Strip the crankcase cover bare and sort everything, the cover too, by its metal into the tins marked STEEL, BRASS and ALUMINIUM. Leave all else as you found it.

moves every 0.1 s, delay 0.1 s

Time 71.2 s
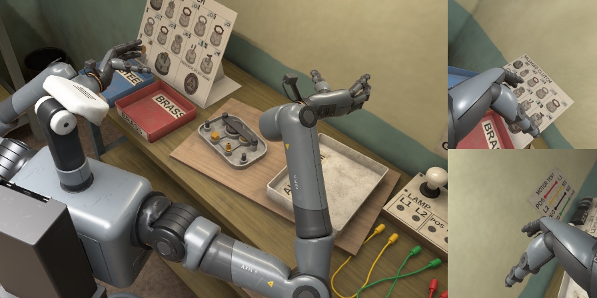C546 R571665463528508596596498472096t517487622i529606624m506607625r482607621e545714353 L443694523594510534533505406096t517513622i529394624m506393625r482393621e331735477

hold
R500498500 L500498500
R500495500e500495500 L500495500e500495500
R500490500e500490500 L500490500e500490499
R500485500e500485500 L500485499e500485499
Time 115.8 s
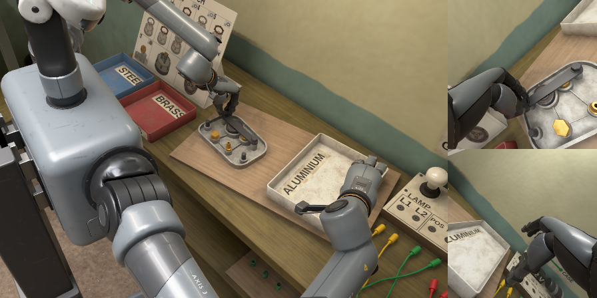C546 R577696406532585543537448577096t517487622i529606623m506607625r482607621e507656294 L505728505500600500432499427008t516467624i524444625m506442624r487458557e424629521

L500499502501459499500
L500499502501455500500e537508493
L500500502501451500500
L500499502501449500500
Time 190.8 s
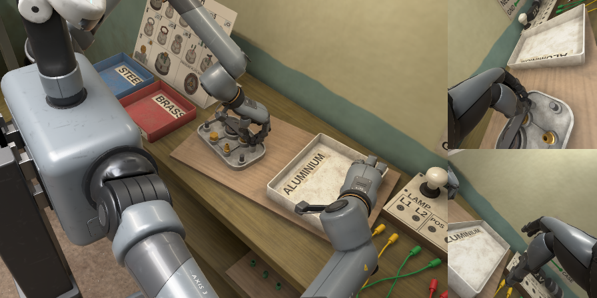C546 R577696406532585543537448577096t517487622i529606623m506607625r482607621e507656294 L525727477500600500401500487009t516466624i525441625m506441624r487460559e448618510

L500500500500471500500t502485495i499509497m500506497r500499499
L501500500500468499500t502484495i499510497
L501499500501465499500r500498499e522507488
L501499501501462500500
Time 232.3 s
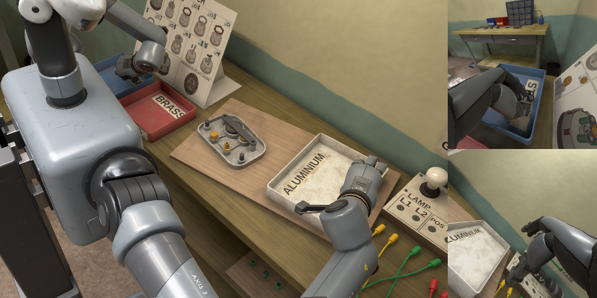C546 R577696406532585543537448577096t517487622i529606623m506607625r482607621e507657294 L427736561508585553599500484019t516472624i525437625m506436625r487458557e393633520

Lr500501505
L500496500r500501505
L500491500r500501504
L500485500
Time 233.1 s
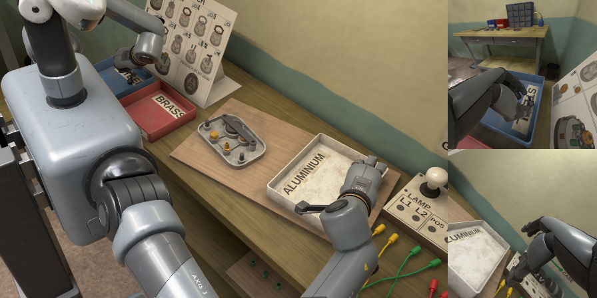C546 R577696406532585543537448577096t517487622i529606623m506607625r482607621e507657294 L427727561508585552599500484025t516474623i525433625m506433625r487460566e387630517

L500473500
L500480500
hold
L500499501
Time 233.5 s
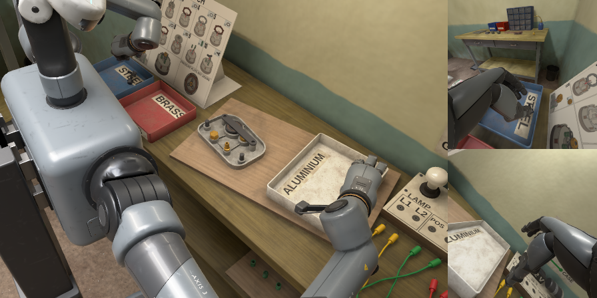C546 R577696406532585543537448577096t517487622i529606623m506607625r482607621e507657294 L427715560509585552599500484025t516474623i525433625m506433625r487460566e381627513

hold
hold
hold
Li500499500
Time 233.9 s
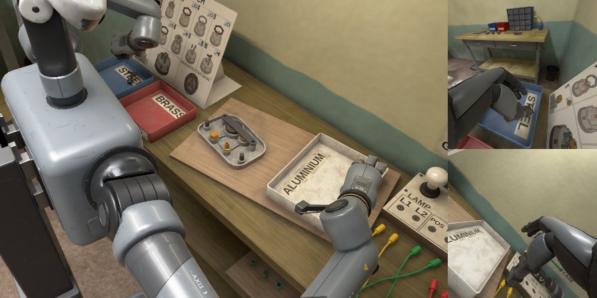C546 R577696406532585543537448577096t517487622i529606623m506607625r482607621e507657294 L427716561508585552599500484025t516474623i525433625m506433625r487460566e381627513

Lt500504501i500494501m500503497
Lt500516502i502482503m500516486
Lt501527501i503472501m500523468
Lt501531498i503473498m500517463
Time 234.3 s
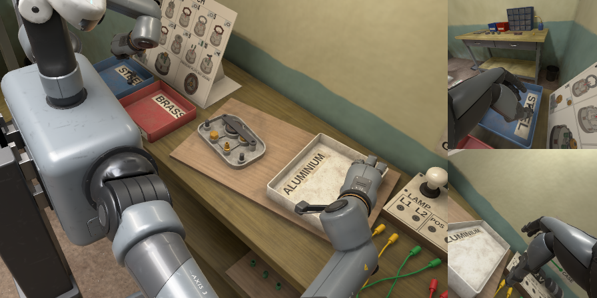C546 R577696406532585543537448577096t517487622i529606623m506607625r482607621e507657294 L427716561508585552599500484041t516489626i527414627m506450608r487460566e381627513

Lt500524496i502480496m500507468
Lm500500483
Lm500500492
Li500499500m500500497
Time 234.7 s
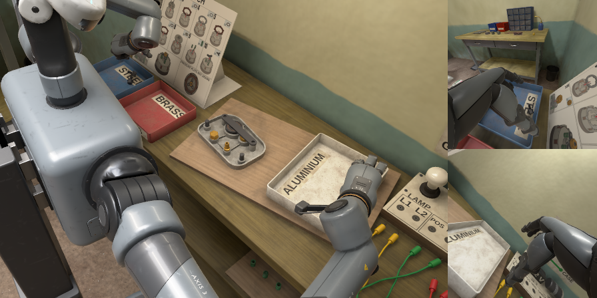C546 R577696406532585543537448577096t517487622i529606623m506607625r482607621e507657294 L427716561508585552599500484071t516513622i529394624m506456576r487460566e381627513

hold
hold
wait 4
L505500496499501501500t501491502i500502501
L511500491499503503500t500485502i499508501
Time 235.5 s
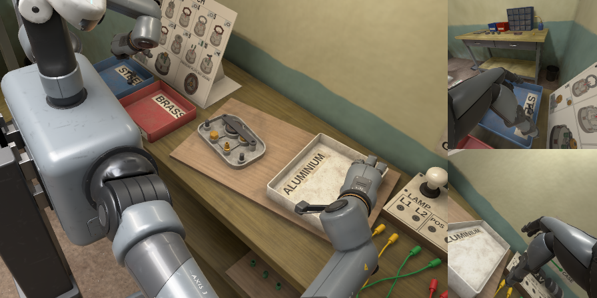C546 R577696406532585543537448577096t517487622i529606623m506607625r482607621e507657294 L427716561508585552599500484070t516513622i529395624m506456575r487460566e381627513

L517500487499506504500t500484498i499512501
L522501483498509506500t500487493i499512498
L530502477496515509500t500488487i499511494e527501511
L538502471495520512500t500488487i499512487e534499512
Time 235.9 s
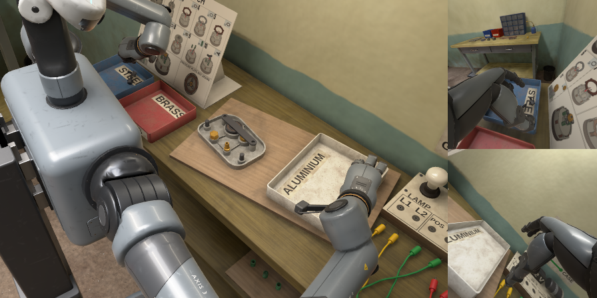C546 R577696406532585542537448577096t517487622i529606623m506607625r482607621e507657294 L438716552507588548595509469040t517491616i527412623m506456575r487460566e389628517

L545501467494526515500t500489491i499511486
L547502465493531517500t500490496i499510491
L548502464491535516500i499510496
L548502464490538516500i499506499
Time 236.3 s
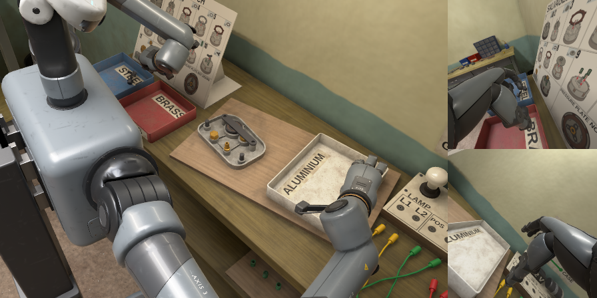C546 R578696406532585542537448577096t517487622i529606623m506607625r482607621e507657294 L455717538505593537572523434022t517479608i527425610m506456575r487460566e402628521

L548502464490540515500i499505500
L548502465489541513500
L548503465489541511500t500499500
L549503465489540510500t500501500i500502499e520492498
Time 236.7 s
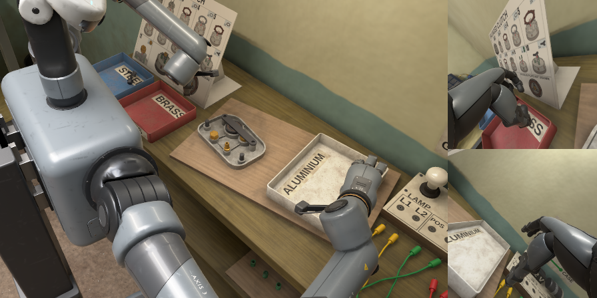C546 R577696406532585542537448577096t517487622i529606623m506607625r482607621e507657294 L479719519500598519507519402016t517476608i526432609m506456575r487460566e417627521

L550503465488538508500t501498499i500505498m500500498r500500498e520493497
L550503465488536505500t500501500i500501500m500500499r500500501e518496497
L548503466490532503500t500499500i500498501m500500501r500500501
L545502468491527502500m500500501
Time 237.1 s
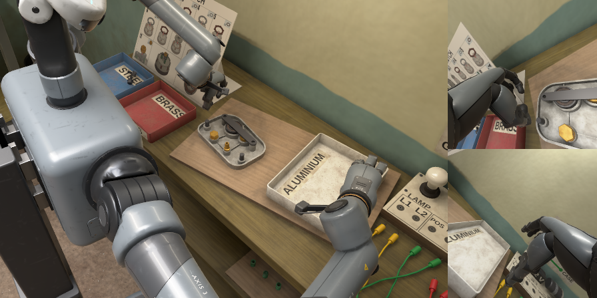C546 R577696406532585543537448577096t517487622i529606623m506607625r482607621e507657294 L501720503496600504453502412015t517476607i526434609m506456574r487460567e428625519

L537504474493520501500
L528506480495513499500
L517511488496507499500
L508515495
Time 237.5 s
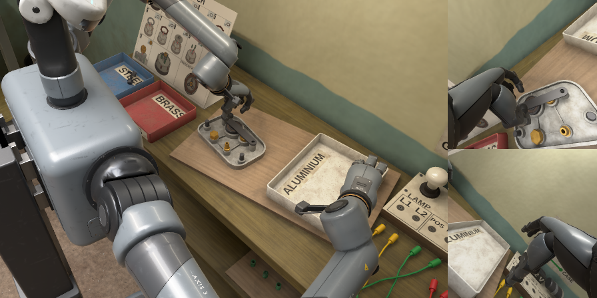C546 R578696405532585543537448577096t517487622i529606623m506607625r482607621e507657294 L513723493495600498435495425015t517475607i526432609m506456575r487460567e436627518

L502510499
L500503500
hold
hold
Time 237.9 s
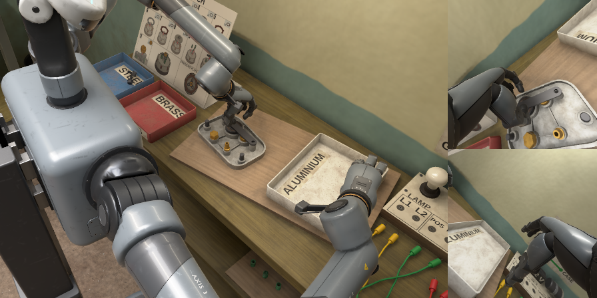C546 R577696406532585542537448577096t517487622i529606623m506607625r482607621e507657294 L514726493495600497435495425015t517475607i526432609m506456575r487460567e437629518

L500505500
L500511500
L499515499
L499515499
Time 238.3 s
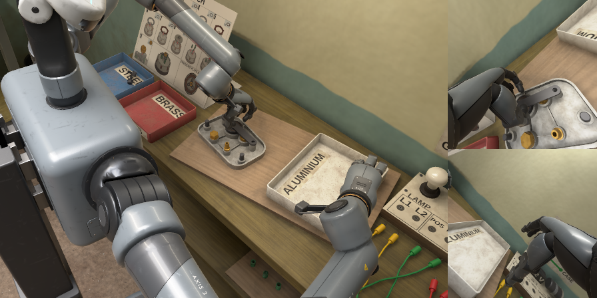C546 R577696406532585543537448577096t517487622i529606623m506607625r482607621e507657294 L514729492495600497435495424015t517475607i526432609m506456575r487460567e438630518

L499513499
L500510499
L500507500
L500505500t500497500i500503500
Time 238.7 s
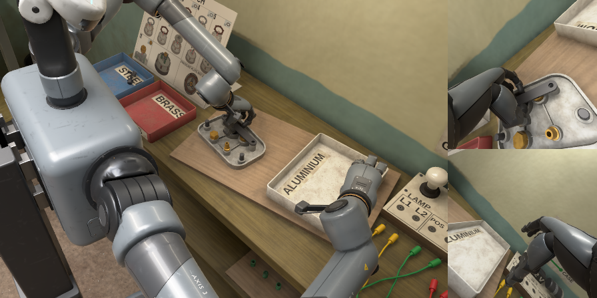C546 R577696406532585543537448577096t517487622i529606623m506607625r482607621e507657294 L514735492495600497435495424015t517475607i526432609m506456575r487460567e441634517

Lt500495500i500505500
Li500505500
Li500505500
Lt500501500i500500501
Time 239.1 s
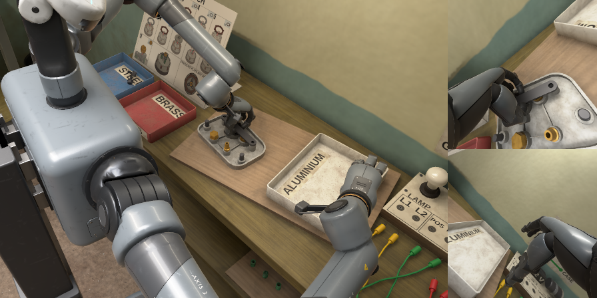C546 R577696406532585543537448577096t517487622i529606623m506607625r482607621e507657294 L514735492496600497435495424008t517471608i525437609m506456575r487460567e441634517

Lt501499499i500503499m500500499r500500499
Lt501494497i500507496m500500497r500500497
Lt501490496i499510495
Lt501495498i500506497m500500497r500500497
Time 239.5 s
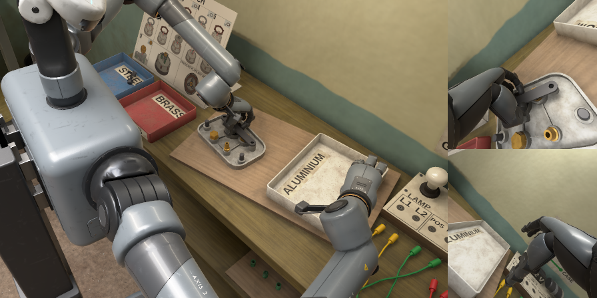C546 R577696406532585543537448577096t517487622i529606623m506607625r482607621e507657294 L514735492496600497435495424007t517471607i525438608m506456572r487460564e441634517

L499498500t501493498i499508497m500500497r500500497
L499496500t501491497i499509496m500500497r500500497
L500493501m500500497r500500497
L501491500t501490496i499510495m500500497r500500497
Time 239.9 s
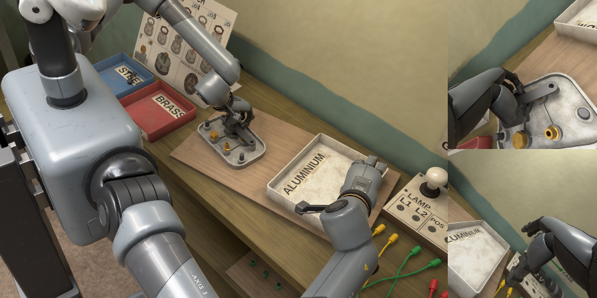C546 R577696406532585543537448577096t517487622i529606623m506607625r482607621e507657294 L513734492495600497435495424007t517471607i525439609m506456569r487460561e440634517

L500491500i499511495m500500497
L500490500t502489496m500500497r500499497
L500489500t502488495i499511494m500500497
L500490500
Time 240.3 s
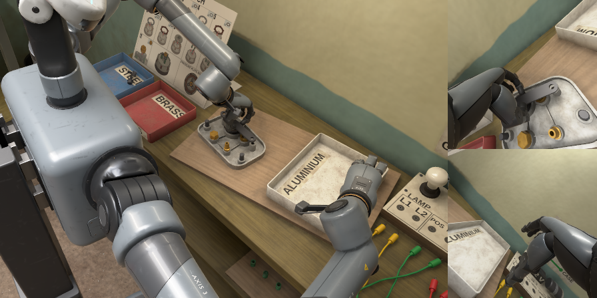C546 R577696406532585543537448577096t517487622i529606623m506607625r482607621e507657294 L514730492496600497435495424007t517471608i525439609m506456565r487459558e439632518

L500494500m500499498r500499499
hold
hold
hold
L499493500
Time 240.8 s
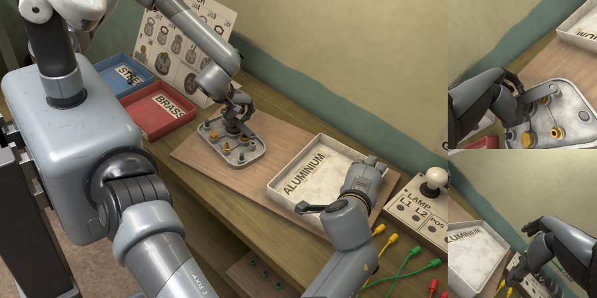C546 R577696406532585543537448577096t517487622i529606623m506607625r482607621e507657294 L514728492496600497435495424007t517471608i525439609m506455563r486458556e438630518

L498487501
L495484503e491488500
L490485506
L480490511500499500500
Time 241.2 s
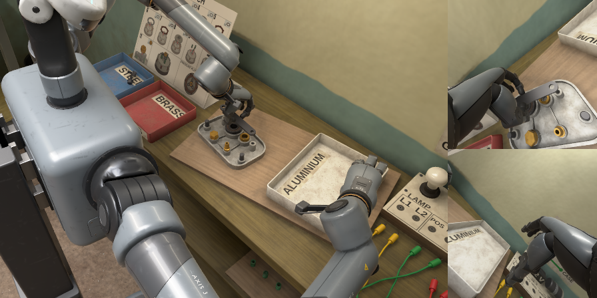C546 R577696406532585543537448577096t517487622i529606623m506607625r482607621e507657294 L512723493496600497435495425007t517471608i525439609m506455563r486458556e434626518

L471495516500498500500
L464498521500496500500
L460500524500494500500
L458501524500492500500
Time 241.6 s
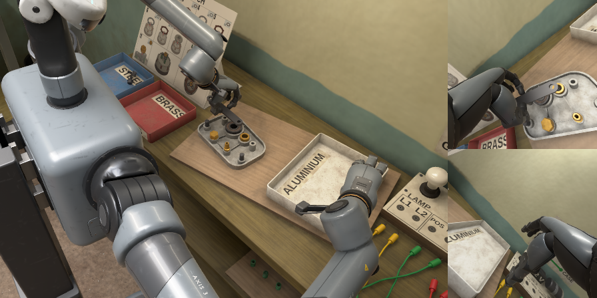C546 R577696406532585543537448577096t517487622i529606623m506607625r482607621e507657294 L499721501496600497438495422007t517471608i525439609m506455563r486458556e417625521

L458501523500491500500
L458501524500489501500
L458500524500488501500
L458500524500488500500
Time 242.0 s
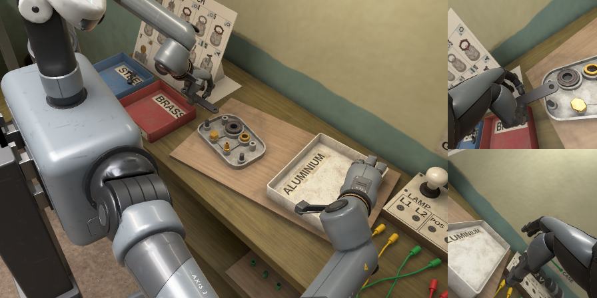C546 R577696406532585543537448577096t517487622i529606623m506607625r482607621e507657294 L481721512497600496451495413007t517471608i525439609m506455563r486458556e396625519

L458501524500488500500
L458501524500488500500
L458500523500488501500
L459500524500488501500
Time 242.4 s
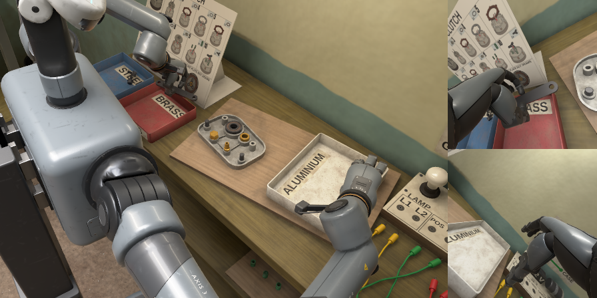C546 R577696406532585543537448577096t517487622i529606623m506607625r482607621e507657294 L464722522498600496465495406007t517471608i525439609m506455563r486458556e382626513

L459501524500488500500
L458501524500489500500e469504474
L458500524500490501500e470505473
L459500524500492500500e473504472
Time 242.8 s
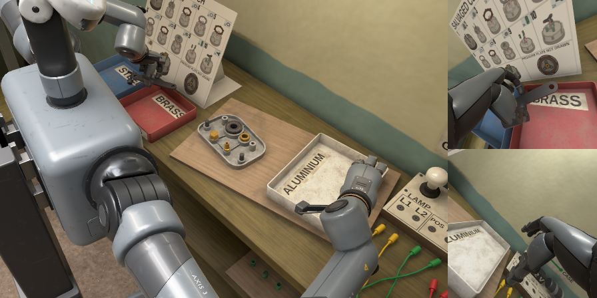C546 R577696406532585543537448577096t517487622i529606623m506607625r482607621e506657294 L446722533498600495482495402007t517471608i525439609m506455563r486458556e366626503

L459501524500495500500e478501473
L459501524500497501500e480499474
L459501524e488494479
L459504524500500500500e493489484
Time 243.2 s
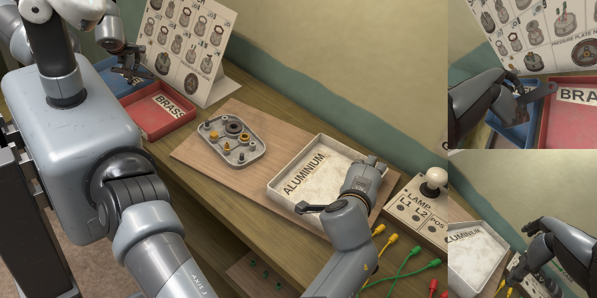C546 R577696406532585543537448577096t517487622i529606623m506607625r482607621e507657294 L427722544498600495491495401007t517471608i525439609m506455563r486458556e356627491

L462509523e500488493
L473522516e508491508
L487533508
L496533503
